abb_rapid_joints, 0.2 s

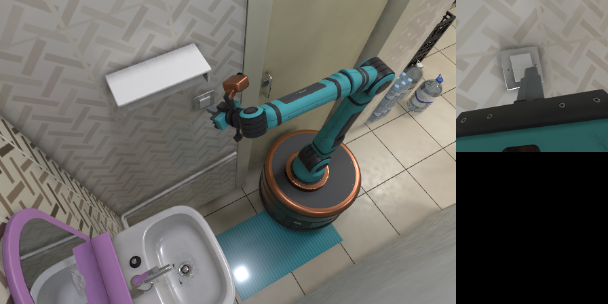R joints 0 -13 101 -59 74 77, 573 -188 1194, 30 -82 -49, 94 34 0, 0. Camera 829 424 2103, -22 -41 -88, -88 47 0
MoveAbsJ [-0.5,-13.4,100.7,-59.1,74.4,77.5], vmax, fine, tool0;
g_MoveTo 0.0;

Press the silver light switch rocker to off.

MoveAbsJ [2.5,-13.3,101.0,-58.6,71.7,76.2], vmax, fine, tool0;
